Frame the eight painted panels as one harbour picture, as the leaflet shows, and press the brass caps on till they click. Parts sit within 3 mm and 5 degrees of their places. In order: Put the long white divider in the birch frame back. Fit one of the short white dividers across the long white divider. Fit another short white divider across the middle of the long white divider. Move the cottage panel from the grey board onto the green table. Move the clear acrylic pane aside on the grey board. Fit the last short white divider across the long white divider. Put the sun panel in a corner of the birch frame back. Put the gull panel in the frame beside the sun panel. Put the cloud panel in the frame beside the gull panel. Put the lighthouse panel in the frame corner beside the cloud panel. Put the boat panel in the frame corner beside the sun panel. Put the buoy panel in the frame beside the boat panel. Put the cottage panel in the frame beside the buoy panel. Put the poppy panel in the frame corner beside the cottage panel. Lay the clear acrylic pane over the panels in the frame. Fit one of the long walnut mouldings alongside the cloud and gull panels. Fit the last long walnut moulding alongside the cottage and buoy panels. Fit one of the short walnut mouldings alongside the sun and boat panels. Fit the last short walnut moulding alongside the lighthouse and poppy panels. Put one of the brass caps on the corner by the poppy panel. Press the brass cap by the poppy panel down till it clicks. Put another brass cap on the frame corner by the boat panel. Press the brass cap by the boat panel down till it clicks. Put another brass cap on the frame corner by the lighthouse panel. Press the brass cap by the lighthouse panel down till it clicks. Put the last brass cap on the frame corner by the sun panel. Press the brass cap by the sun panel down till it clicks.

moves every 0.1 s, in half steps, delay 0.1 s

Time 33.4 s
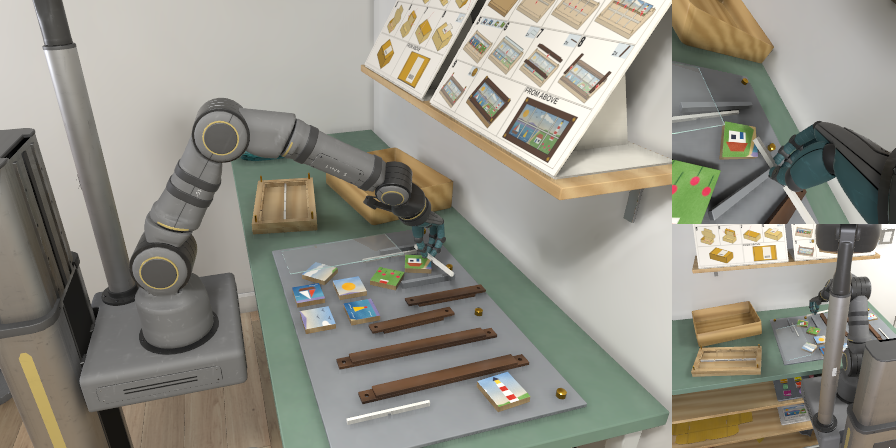C527 R541638483503600499577498564001t513533604i518548604m503545605e451561451

R378498649500454498500
R378500649500454500500
R380500649500454500500
R380500649500454500500
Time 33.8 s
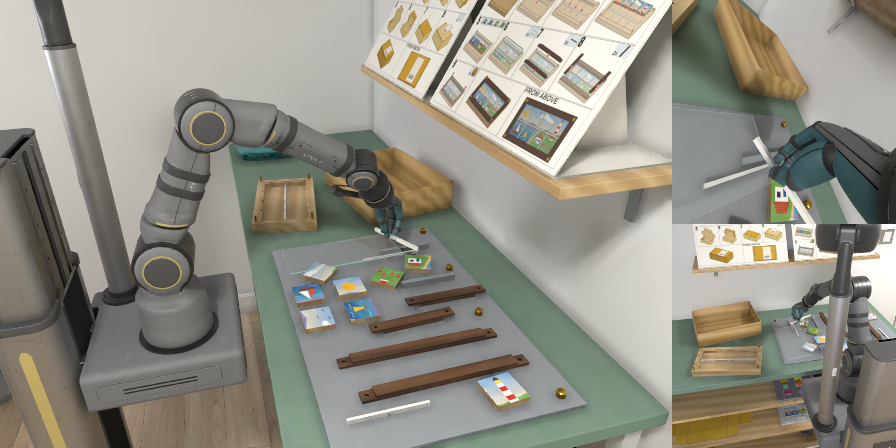C527 R524638505504600499560498580001t513533604i518548604m503545605e444558454

R380498649500454498500
R378498649500456498500
R378498651500456498500
R378500651500456498500
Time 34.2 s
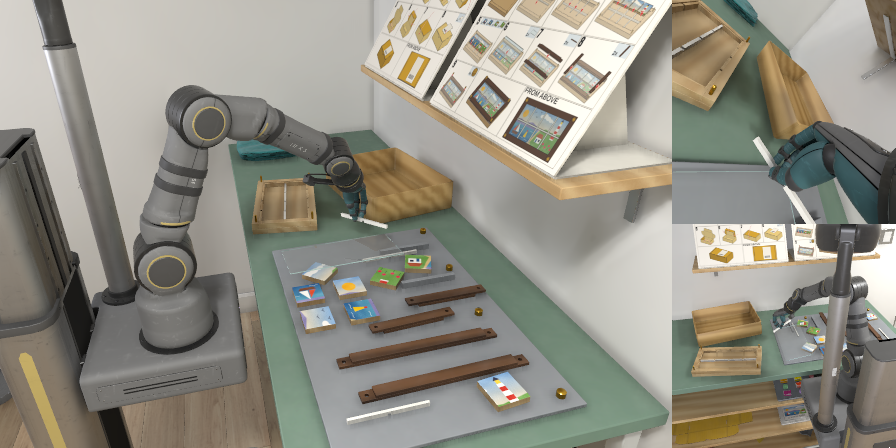C527 R506638528505600500540498592001t513533604i518548604m503545605e442557458

R380498651500454498500
R380498649500454498500
R380498649500454500500
R378500649500454500500t499505499i500497499e504538583
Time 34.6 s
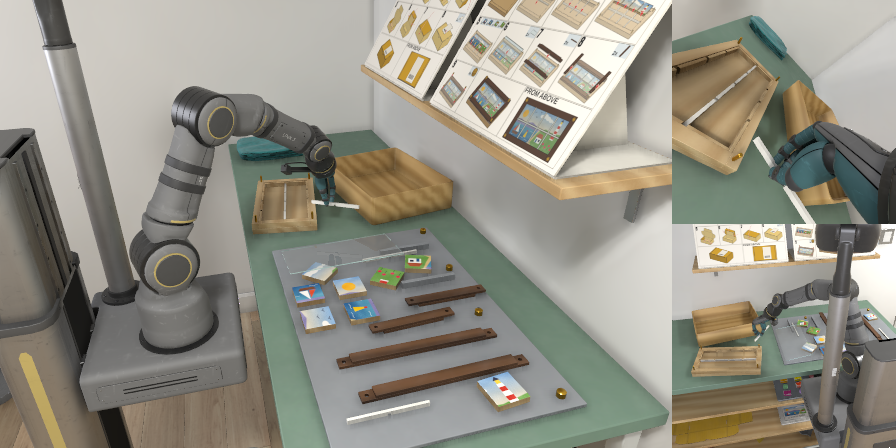C527 R488638551506600500518499598001t513533604i518548604m503545605e443560466

R378500649500454498500
R380500649500454498500
R383498646502456498500
R390502637502460498500
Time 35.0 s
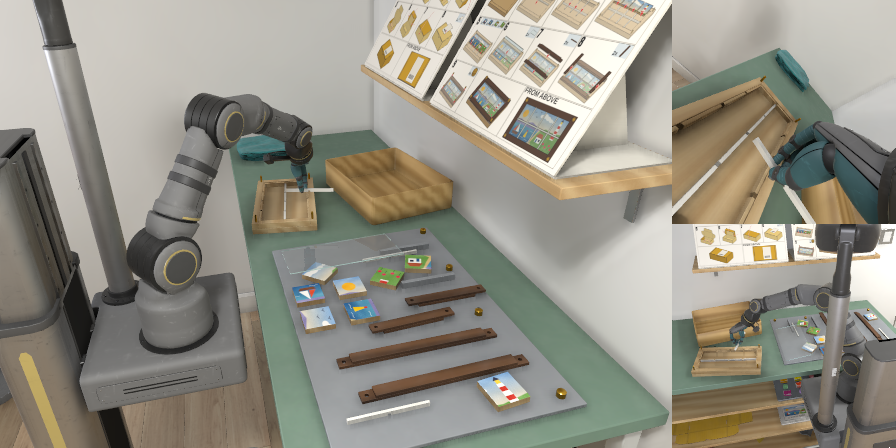C527 R471638574507600501494500600001t513532604i518548604m503544605e444566479

R410516611502466498500
R433534581502476500500
R460544548502486500500
R480544524
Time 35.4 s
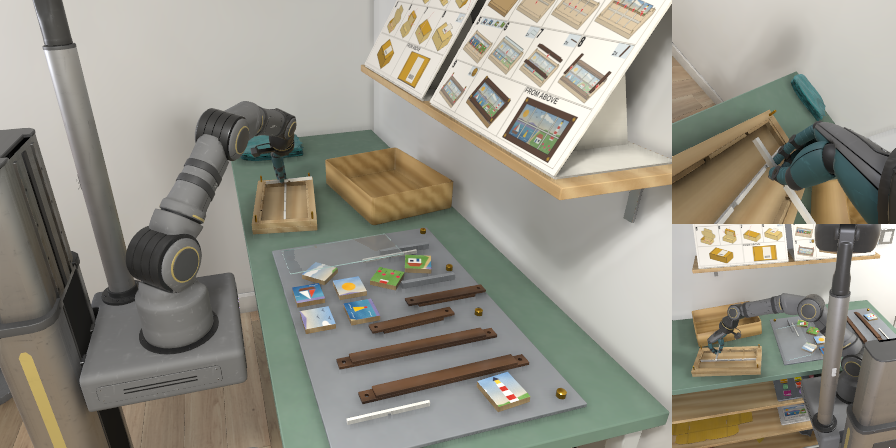C527 R456640592507600502475500597001t513532604i518548604m503544605e443577492

R493532509
hold
hold
hold
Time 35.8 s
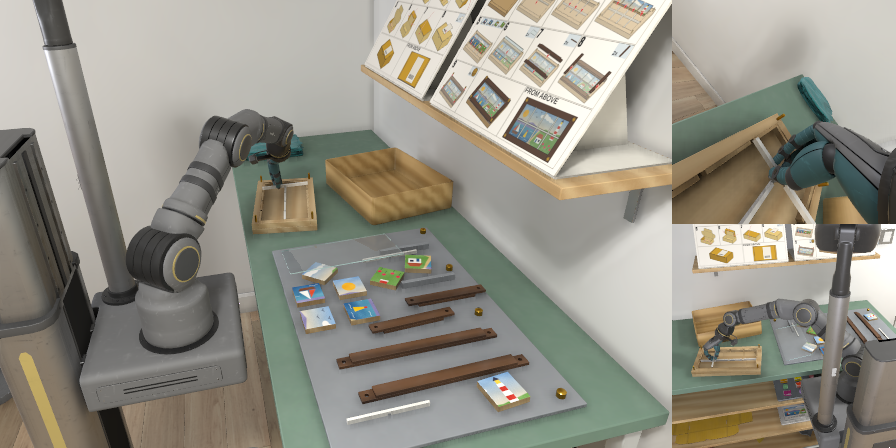C527 R454646596507600503472499596001t513532604i518548604m503544605e443581495

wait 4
R502498498
hold
hold
R502500498498496502500
R502504498498494502500
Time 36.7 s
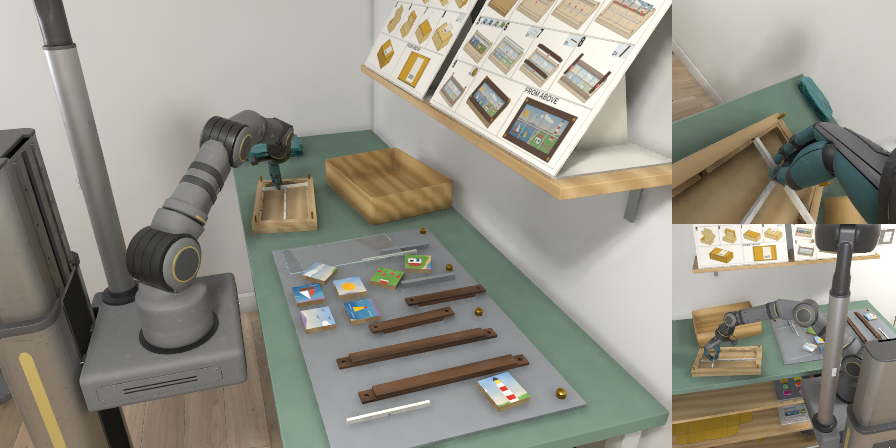C527 R454646595507600503472499596001t513532604i518548604m503544605e443581495

R502506500
R500506500500496500500
R500502502
R500502502
